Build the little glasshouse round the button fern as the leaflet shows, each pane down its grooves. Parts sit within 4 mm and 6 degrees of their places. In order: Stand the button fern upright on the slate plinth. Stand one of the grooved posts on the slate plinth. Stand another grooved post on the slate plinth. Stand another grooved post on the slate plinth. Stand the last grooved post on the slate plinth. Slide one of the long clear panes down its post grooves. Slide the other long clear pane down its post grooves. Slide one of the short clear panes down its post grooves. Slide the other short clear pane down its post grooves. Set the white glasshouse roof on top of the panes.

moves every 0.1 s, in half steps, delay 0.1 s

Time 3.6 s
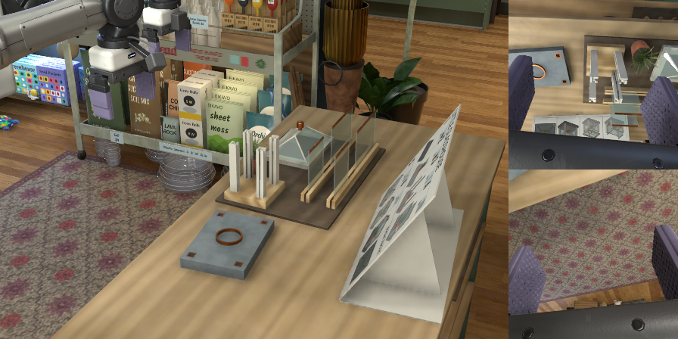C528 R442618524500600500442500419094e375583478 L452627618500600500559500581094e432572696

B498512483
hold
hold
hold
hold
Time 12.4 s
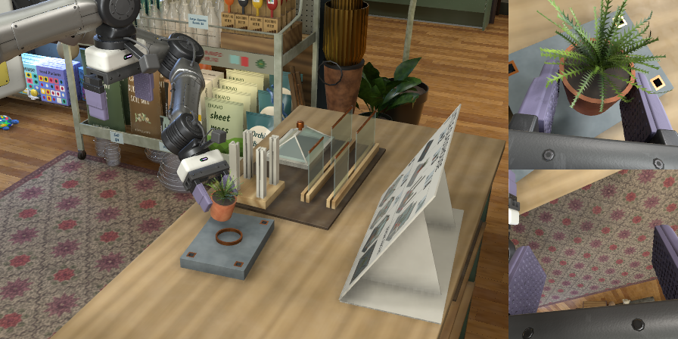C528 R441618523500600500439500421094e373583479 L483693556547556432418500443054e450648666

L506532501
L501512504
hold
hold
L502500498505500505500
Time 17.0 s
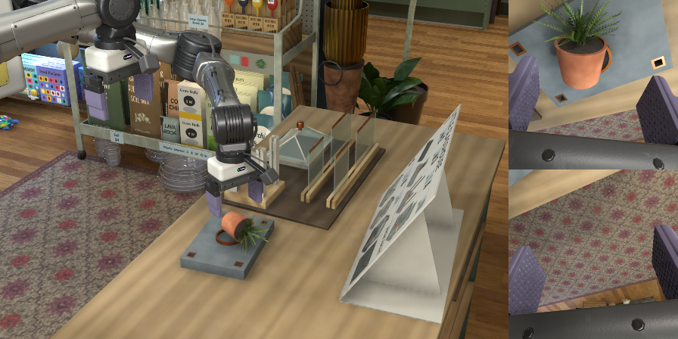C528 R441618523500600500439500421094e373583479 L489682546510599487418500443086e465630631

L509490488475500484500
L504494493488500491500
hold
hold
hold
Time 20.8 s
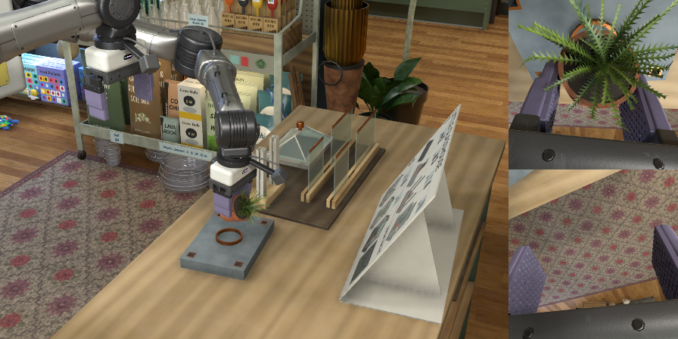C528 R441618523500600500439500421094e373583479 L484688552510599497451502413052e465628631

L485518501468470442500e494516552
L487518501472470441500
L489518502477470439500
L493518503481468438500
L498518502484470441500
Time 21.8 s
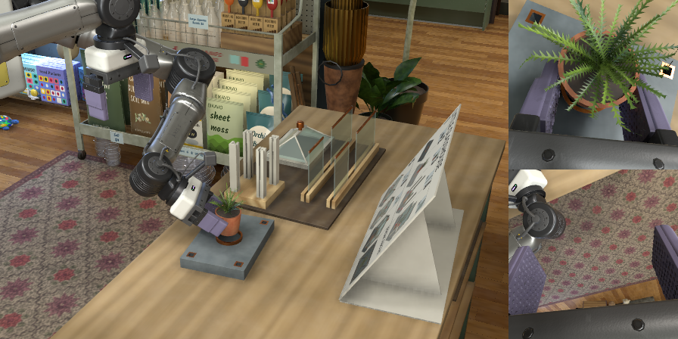C528 R441618523500600500439500421094e373583479 L482697553582556492491500400052e459644633

L502500500
hold
hold
L502508500
L504516501
L502520500
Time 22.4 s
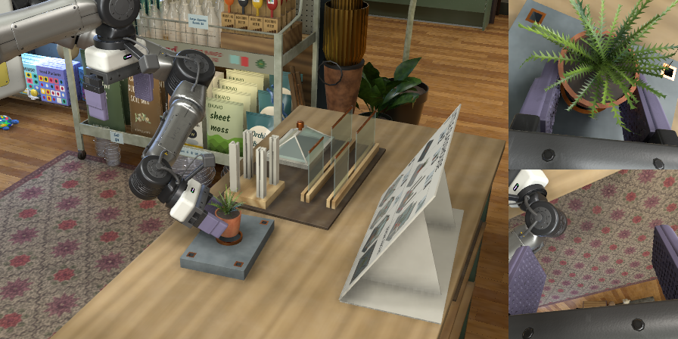C528 R441618523500600500439500421094e373583479 L482698554582556493491500400052e459645633

L500518500
L498512500
hold
hold
L500504500502502500526
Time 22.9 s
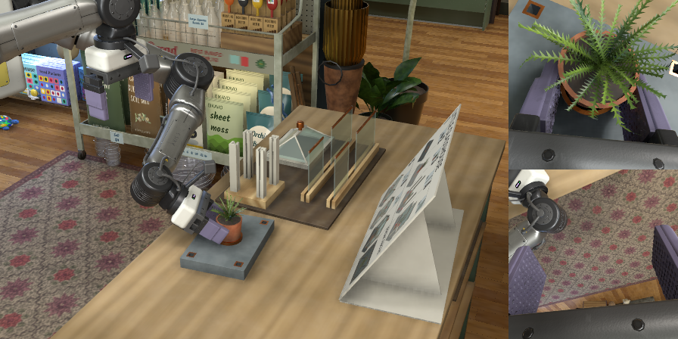C528 R441618523500600500439500421094e373583479 L482701554583556493491500400052e458646632

hold
hold
hold
hold
hold
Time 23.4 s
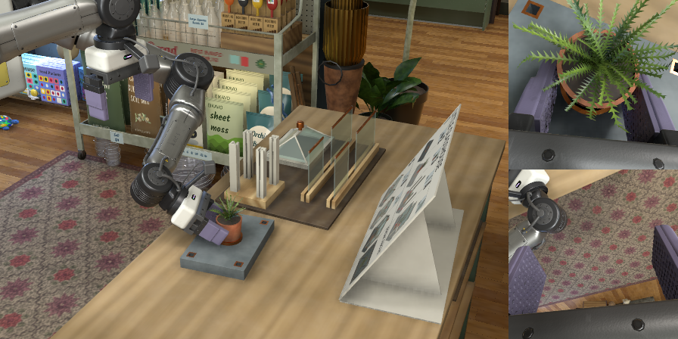C528 R441618523500600500439500421094e373583479 L482702554583556492490501400067e458646632

hold
hold
L487498501
L469498503
L458486503
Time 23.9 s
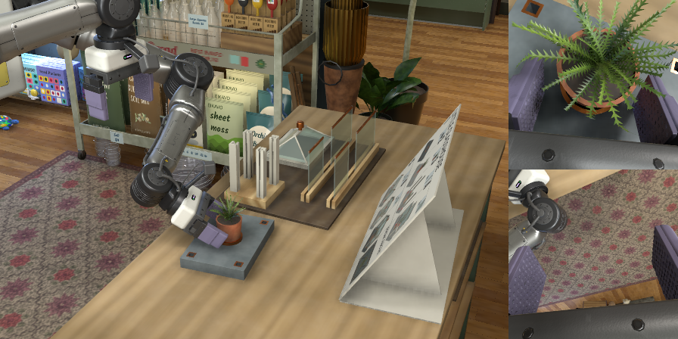C528 R441618523500600500439500421094e373583479 L481701554583556492490501400078e458647632

L460462503
L473432502
L483410502
L490398500
L498392500500498500500e520450502
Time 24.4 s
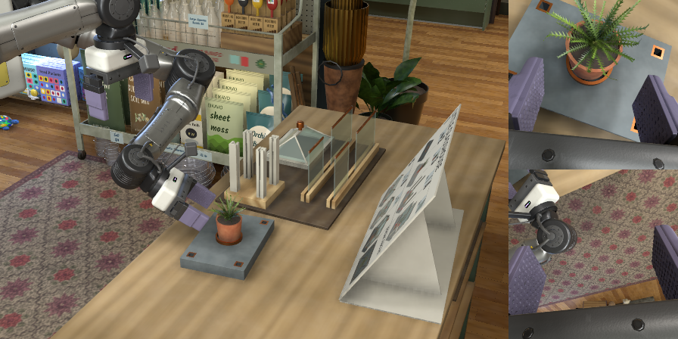C528 R441618523500600500439500421094e373583479 L473686555583556492490500400078e461641634

L500392500e520448500
L502394500e518448500
L500412500
L500432500
L500458500
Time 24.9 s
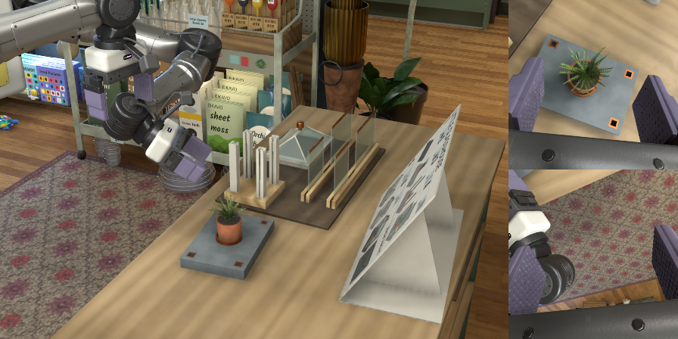C528 R441618523500600500439500421094e373583479 L472660555583556493491500400078e465629634

hold
hold
hold
L500500500
hold
B499505493
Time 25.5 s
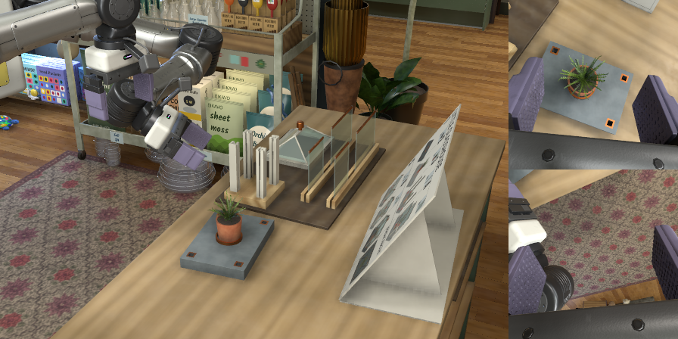C528 R441618523500600500439500421094e373583479 L472656555583556493491501400078e465628634

B497513482
B495524468
B492533455
B489541444
B486548435
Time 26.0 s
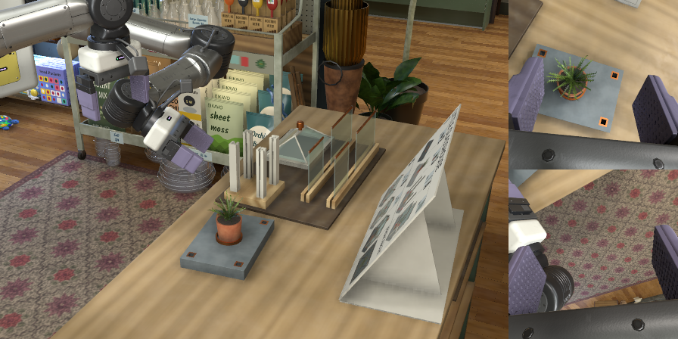C528 R436618522500600500428500431094e364583487 L472656548581556480476500403078e476628628

B482552429
B477554425
B474553423
B472551424
B471547428
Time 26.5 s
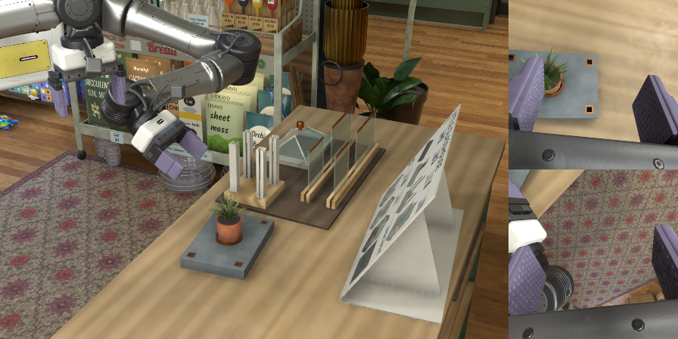C528 R424618525500600500413500451094e344583512 L465656542573556461452501412078e490628617

B471541434
B473534442
B477527453
B482519465
B488511477
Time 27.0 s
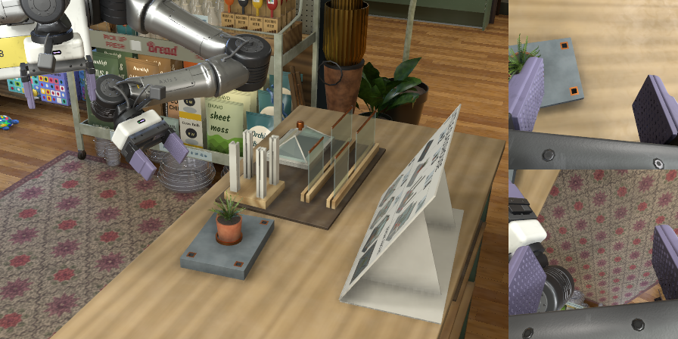C528 R410618533500600500405500470094e330583535 L454656541564556447435501424078e494628610

B495505490
hold
hold
hold
hold
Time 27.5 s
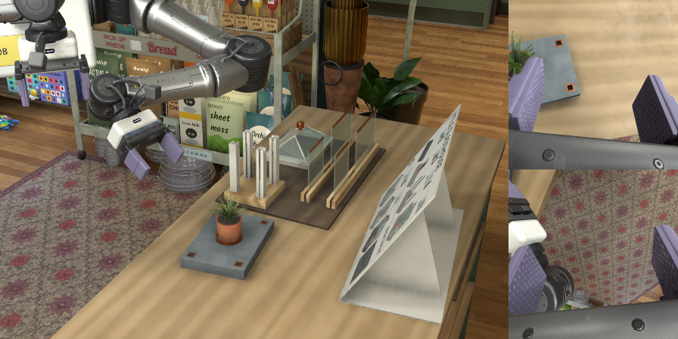C528 R410618533500600500404500471094e329583537 L453656541563556446435500424078e494628609

hold
L510502518501500502464
L522506541505498507500
L538510569514494518500
L547512586523490529500
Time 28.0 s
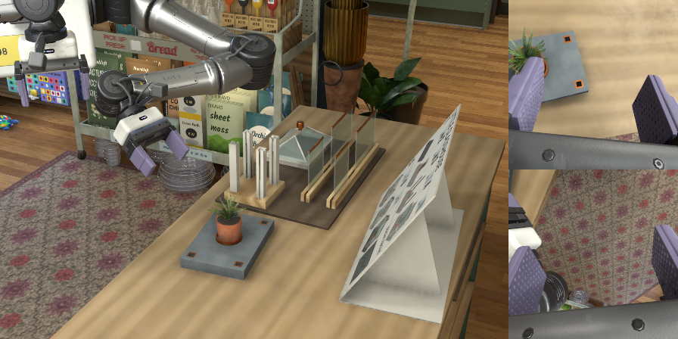C528 R410618533500600500404500471094e329583537 L459657551559565452437500423067e499628617

L555516603529488538500
L558518612533486542500
L558518617533486547500
L558516617531484548500
L556514617531484548500
